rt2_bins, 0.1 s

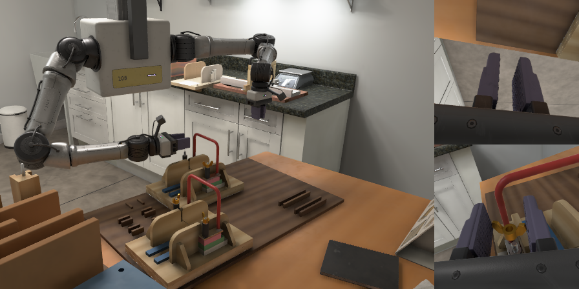R 341 49 196, 14 99 0, 99 -14 -1, 37. L 377 375 251, 0 1 -100, 9 -100 -1, 18. Base. Camera 1475 -659 698, -74 56 -36, 60 80 3

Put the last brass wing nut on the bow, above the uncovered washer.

0 128 128 127 128 128 128 166 128 128 128 128 128 128 207 128 128 128
